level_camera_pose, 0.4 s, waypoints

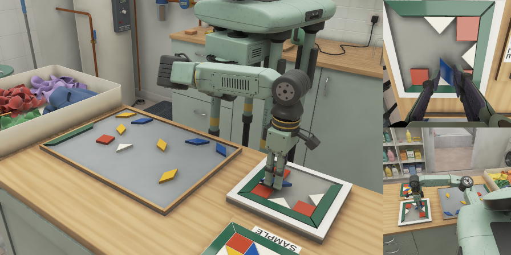R 225 521 740, 0 100 1, -59 0 -81, 30. Base. Camera 576, 1 46 89, 100 -1 0
R556630435500600501441500419030 B500500500

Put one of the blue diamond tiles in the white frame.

R556632435500600501441500419027
